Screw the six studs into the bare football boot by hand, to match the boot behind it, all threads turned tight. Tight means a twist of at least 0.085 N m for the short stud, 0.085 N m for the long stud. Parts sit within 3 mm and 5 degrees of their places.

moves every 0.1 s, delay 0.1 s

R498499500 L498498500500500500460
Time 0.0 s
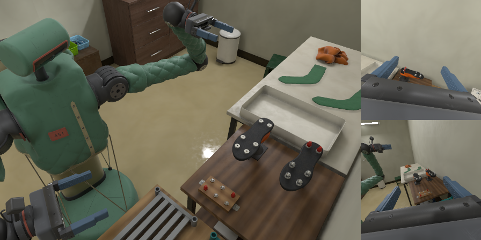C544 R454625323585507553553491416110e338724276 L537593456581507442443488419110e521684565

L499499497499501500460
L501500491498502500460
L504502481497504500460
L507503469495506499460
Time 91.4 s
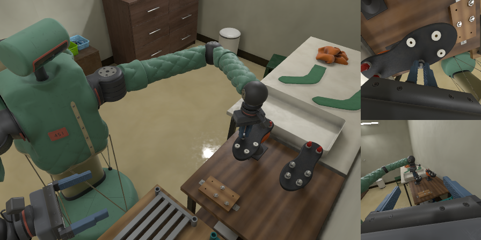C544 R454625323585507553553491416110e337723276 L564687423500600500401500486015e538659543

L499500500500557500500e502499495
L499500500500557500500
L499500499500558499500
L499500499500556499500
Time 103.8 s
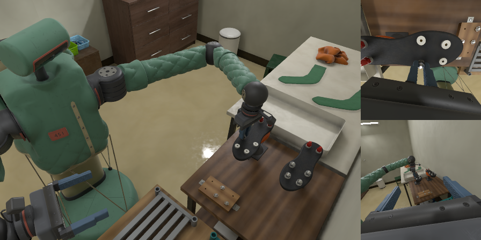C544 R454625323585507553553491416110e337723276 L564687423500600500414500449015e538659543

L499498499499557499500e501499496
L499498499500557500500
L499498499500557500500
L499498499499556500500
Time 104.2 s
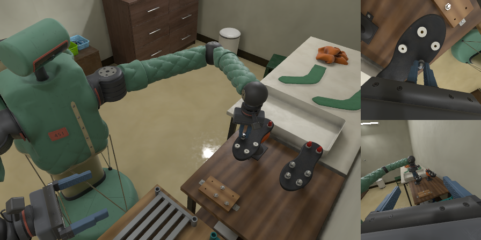C544 R454625323585507553553491416110e337723276 L564687423500600501404500527015e538659543

L499498499499557500500
L499498499500556500500e502499495
L499498499500556500500
L499498499499557500500
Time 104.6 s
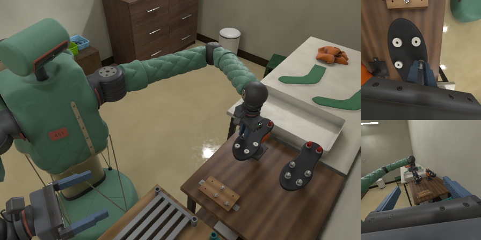C544 R454625323585507553553491416110e337723276 L564687423500600501454499589015e538660543

L499498499499557500500
L499498499500556500500
L499498499500556499500e501499497
L499498499499550499500
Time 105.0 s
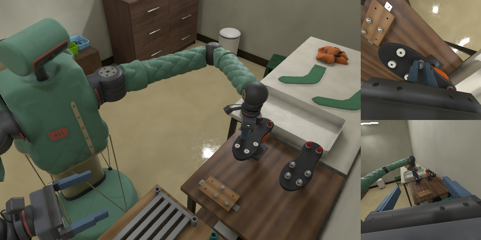C544 R454625323585507553553491416110e337723276 L564687423500600501532499595015e538660543

L499498500499542500500
L499498500500530500500
L499498500500519500500
hold
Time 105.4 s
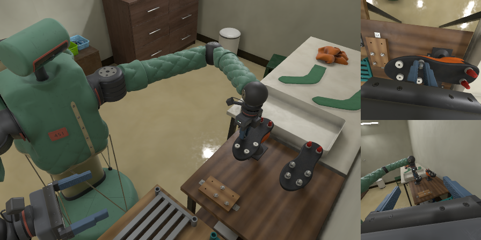C544 R454625323585507553553491416110e337723276 L564687423500600500576500564015e538660543

hold
L499498499500500499500
hold
hold
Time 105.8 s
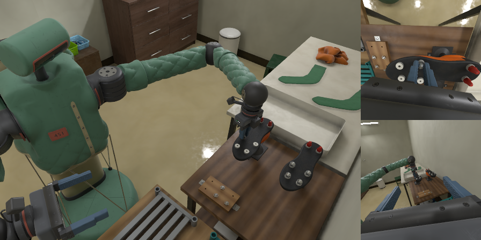C544 R454625323585507553553491416110e337723276 L564687423500600500579500561015e538660543

L499498500500494500510
L499498500499487500509
L499498500499476500500
L498498500500465500500
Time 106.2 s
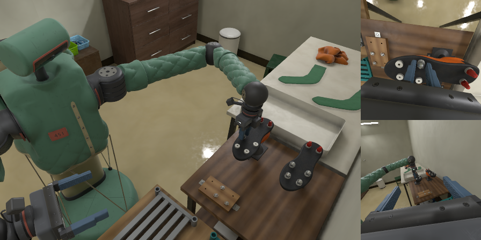C544 R454625323585507553553491416110e337723276 L564687423500600500572500570025e538660543

L498497500500454500500
L499498500500448500500e501498496
L499498501500444500500
L499498500500444500500
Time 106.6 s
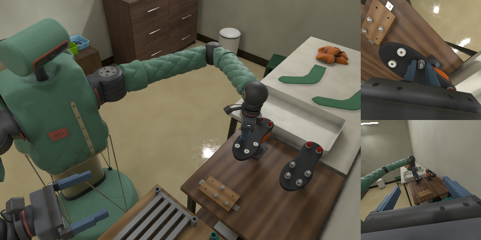C544 R454625323585507553553491416110e337723276 L564687423500600500522500598024e538660543

L498498500500443500500
L498498500500444500500
L498498500500444500500
L499499500500443500500e501498497
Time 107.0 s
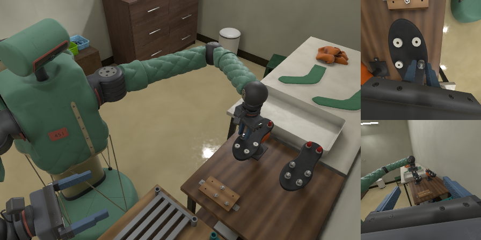C544 R454625323585507553553491416110e337723276 L564687423500600500437500578024e538660543

L499498500500443500500
L499498501500444500500
L498499500500443500500
L499498500500444500500
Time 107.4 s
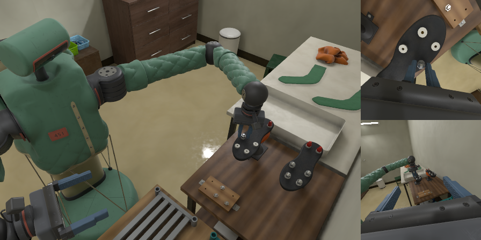C544 R454625323585507553553491416110e337723276 L564687423500600500400500507024e538659543

L499497500500444500500
L498498500500443500500
L498499500500443500500e501497496
L499498500500444500500
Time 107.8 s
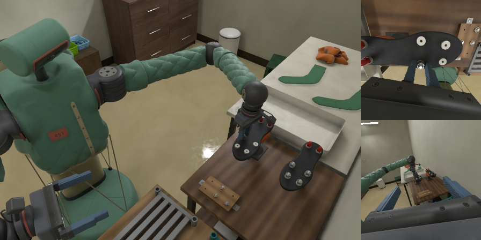C544 R454625323585507553553491416110e337723276 L564687423500600500426500432024e538660543

L499497500500444500500
L498498500500444500500
L499499500500443500500
L499499501500444500500
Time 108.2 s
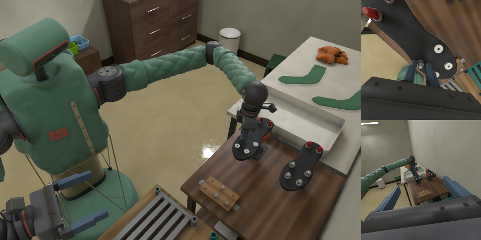C544 R454625323585507553553491416110e337723276 L564687423500600500499500400024e538659543

L499498500500444500500
L498497500500445500500
L498498500500449500500e502498495
L498499500500457500483
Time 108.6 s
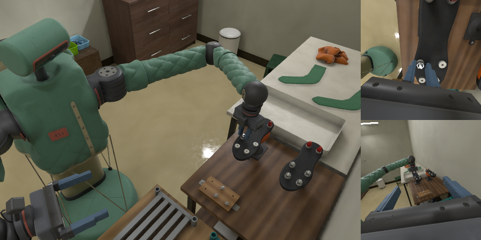C544 R454625323585507553553491416110e337723276 L564687423500600500570500429024e538659543

L499498500500470500500
L499498500500482500500
L499498500500497500500
L499498500500509500500
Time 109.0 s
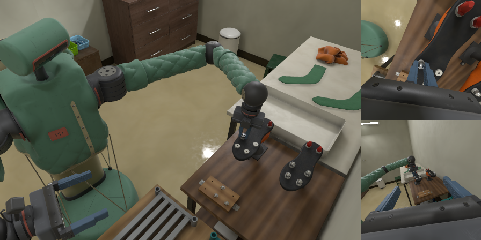C544 R454625323585507553553491416110e337723276 L564687423500600500592500460015e538659543

L499498500500523500500
L499498500500535500500
L499498500500547499500
L499498500500554499500e502499495
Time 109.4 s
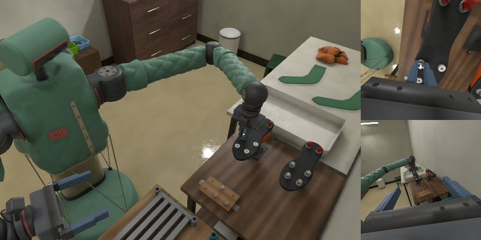C544 R454625323585507553553491416110e337723276 L564687423500600500577500436015e538659543

L499498500500556500500
L499498500500557500500
L499498500500557500500
L499498500500556499500
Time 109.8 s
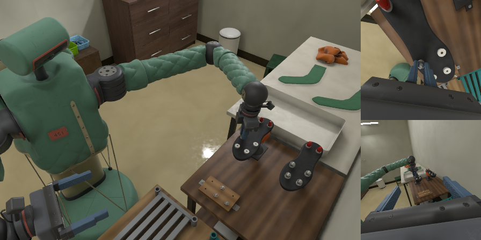C544 R454625323585507553553491416110e337723276 L564687423500600500499500400015e538659543

L499498499499558499500
Re502502500 L499498499499556500500e502498496
L499498499500558500500
L499498499500558500500
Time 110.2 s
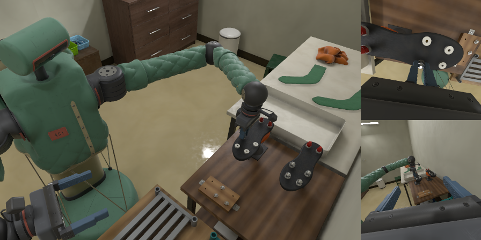C544 R454625323585507553553491416110e337723276 L564687423500600500434500425015e538659543

L499498499500557500500
L499498499499556500500
L499498499499557500500
L499498499499557500500e501499496
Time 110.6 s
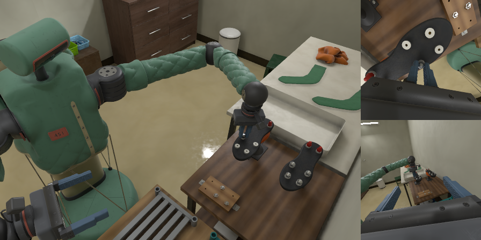C544 R454625323585507553553491416110e337723276 L564687423500600500400500507015e538659543

L499498499499556500500
L499498499499557500500
L499498499500556499500
L499498499500557499500
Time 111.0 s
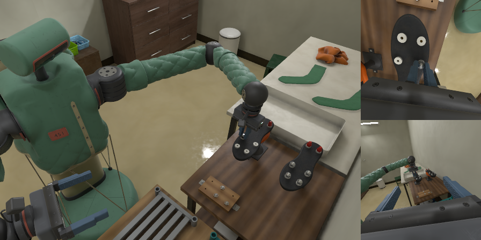C544 R454625323585507553553491416110e337723276 L564687423500600500436500577015e538659543

L499498499500557500500
L499498499499556500500e501499496
L498498499499557500500
L499498500500556500500
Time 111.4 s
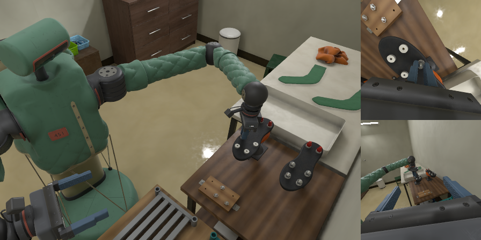C544 R454625323585507553553491416110e337723276 L564687423500600500512500599015e538660543

L499498500500551500500
L499498499500543500500
L499498500500530499500
L499498500500519499500
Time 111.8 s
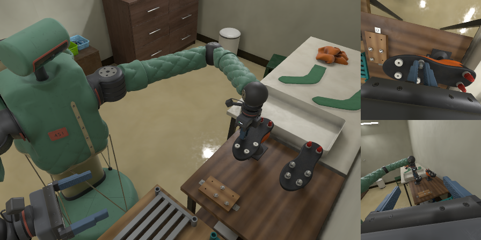C544 R454625323585507553553491416110e337723276 L564687423500600500572500570015e538660543

L499498500500509500500
hold
hold
L499498500500494500510
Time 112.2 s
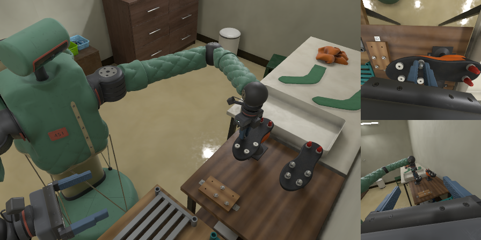C544 R454625323585507553553491416110e337723276 L564687423500600500580500561015e538660543

L499498500500487500509
L499498500500476500500e501498496
L498498500499465499500
L498497500500454499500
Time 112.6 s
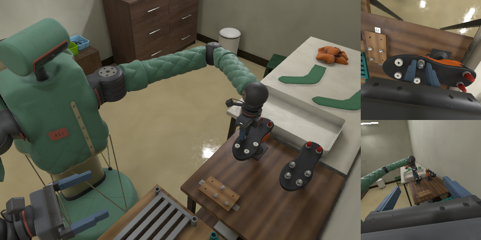C544 R454625323585507553553491416110e337723276 L564687423500600500562500578024e538660543

L498498500500448500500
L499499500500445500500
L499498500500443500500
L498498500500444500500e501498496
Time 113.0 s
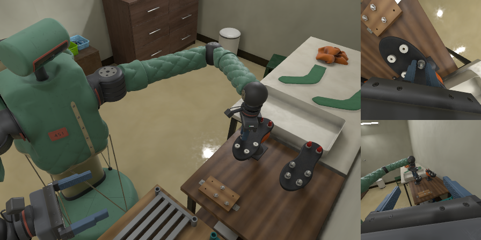C544 R454625323585507553553491416110e337723276 L564687423500600500502500600024e538660543

L498498500499443500500
L499498501499443500500
L499498501500444500500
L499498500500444500500
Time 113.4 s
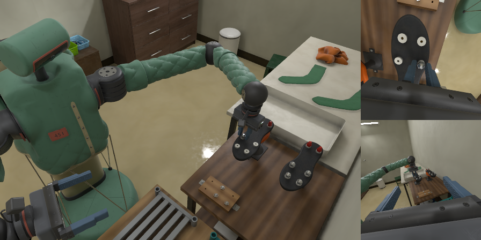C544 R454625323585507553553491416110e337723276 L564687423500600500422500563024e538659543

L498498499500444500500
L498499500500443500500e501497496
L499498500500443500500
L499497501500444500500
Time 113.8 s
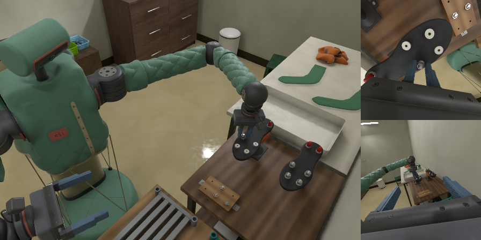C544 R454625323585507553553491416110e337723276 L564687423500600500401500487024e538659543

L498498500500444500500
L499499500500444500500
L499499500500442500500
L499498500500443500500
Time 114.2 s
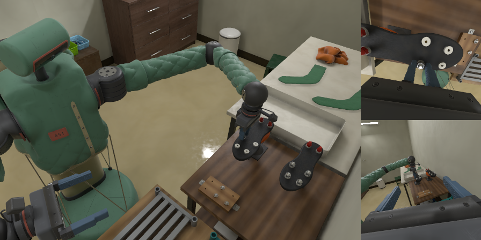C544 R454625323585507553553491416110e337723276 L564687423500600500442500419024e538659543

L498498500500444500500
L498498500500444500500e502498495
L499498500500444500500
L499498500500443500500
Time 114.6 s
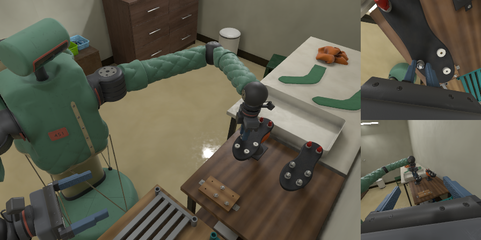C544 R454625323585507553553491416110e337723276 L564687423500600500519500402024e538659543

L498499500500445500500
L498498500500450500500
L499498500500458500483
L499498501500470500500
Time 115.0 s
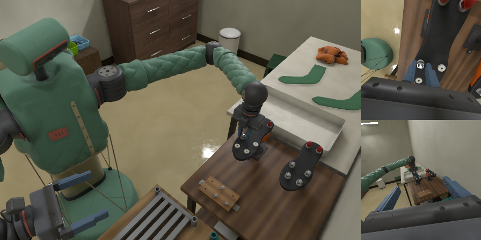C544 R454625323585507553553491416110e336723276 L564687423500600500581500441024e538659543

Re502502500 L498498501500482500500e502497496
L498498500500497500500
L499498500500510500500
L499498500500524500500
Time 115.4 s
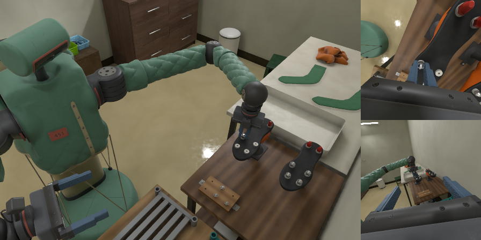C544 R454625323585507553553491416110e336723276 L564687423500600500590500457015e538659544

L499498500500535499500
L499498500500546499500
L499498500500553500500
L499498500500557500500
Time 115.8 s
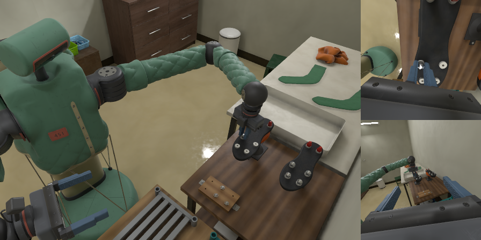C544 R454625323585507553553491416110e336723276 L564687423500600500555500417015e538659544

L499498499500556499500e502499495
L499498499500557499500
L499498500500557500500
L499498500500557500500
